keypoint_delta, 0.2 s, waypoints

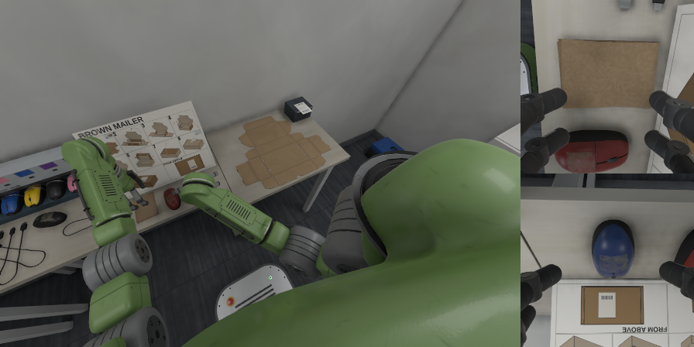R -234 615 355, -29 81 51, -87 0 -50, 77, tips 18 -43 146, 18 49 147, -18 94 135, -18 -71 146. L -466 624 315, 0 100 -1, -49 0 87, 65, tips 18 41 147, 18 -40 147, -18 -40 147, -18 41 147. Base. Camera 1490, 0 83 56, 100 0 0

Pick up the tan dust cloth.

R498500500497501498505501502t500500500i500500500m500500500r500500500 L493518497498499503504499496t500501500i500500500m500500500r500500500 B500500500
